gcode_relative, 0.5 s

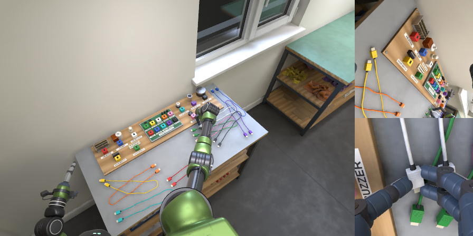R 587 -703 819, -1 0 -100, -100 -2 1, 7, tips 0 -10 142, 12 15 147, -12 14 145. L 563 67 1028, 69 -37 -62, 44 -46 77, 126, tips 0 75 145, 12 -74 147, -12 -74 147. Base. Camera -35 -128 1995, 51 -33 -79, -56 -83 -2

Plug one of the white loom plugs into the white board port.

T1 G91 G1 X0.2 Y0.2 Z0.5 A0.0 B0.0 C0.0 S0.0
T1 M100 (thumb) 0.0 -1.5 2.3
